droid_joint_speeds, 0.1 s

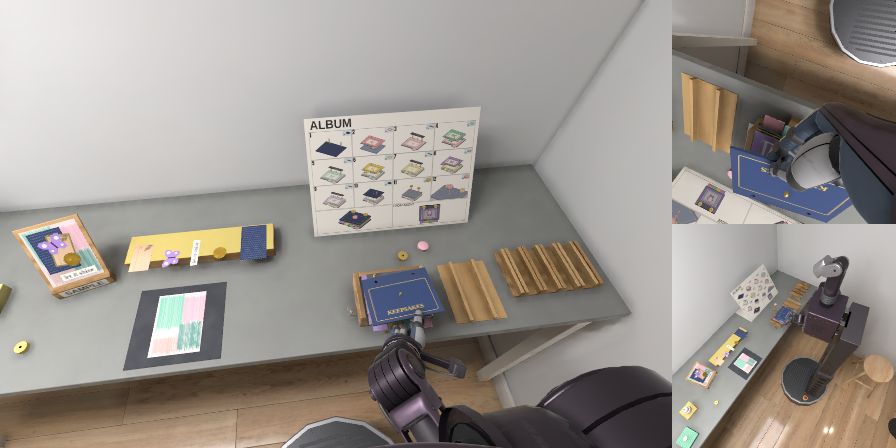R joints -30 9 -15 126 144 73 53, 306 -228 960, 81 -56 -20, -22 3 -98, 0, tips 12 34 104, 20 42 105, 6 44 104, -9 36 47, -18 35 43. Torso joints 864. Base. Camera 120 -20 1576, 57 -14 -81, -24 -97 0

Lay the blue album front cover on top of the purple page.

[0.23, -0.06, 0.19, 0.04, 0.51, 0.24, -0.10, 1.00, 0.000, 0.000, 0.000, 0.000, 0.000, 0.000, 0.000, 0.000, 0.000, 0.000, 0.000, 0.000, 0.000, 0.000, 0.000, 0.000, 0.000, 0.000, 0.00]
